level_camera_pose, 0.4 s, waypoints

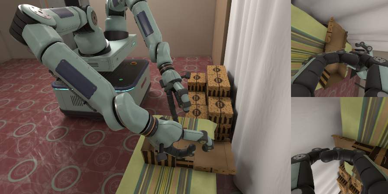R 122 455 433, 75 66 7, -64 69 34, 44, tips 0 -36 165, 15 -25 119, -15 87 179. L 109 418 593, 25 62 -74, 11 -78 -61, 48, tips 0 36 165, 15 25 119, -15 -93 177. Camera 723, -4 49 87, 100 9 0
R531614358575566507436569534044t500500500i500500500m500500500 L527604398525562426511422439048t500500500i500500500m500500500

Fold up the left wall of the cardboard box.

R531615358576564507438571534047i500500501m500503499 L525598392525562425511422439046m500503501
